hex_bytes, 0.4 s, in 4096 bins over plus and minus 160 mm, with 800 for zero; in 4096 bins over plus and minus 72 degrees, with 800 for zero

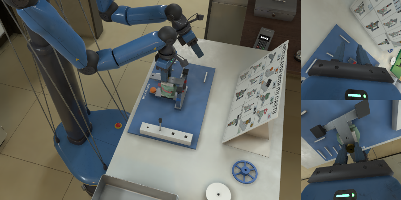R 46 1014 933, 0 100 0, -49 0 -87, 25. L 196 994 1058, 53 82 -22, 16 -35 -92, 38. Base. Camera 1157, -2 78 62, 100 2 0

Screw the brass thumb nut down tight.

8008008007FF7FADB2CB7800800800800800800986800800800
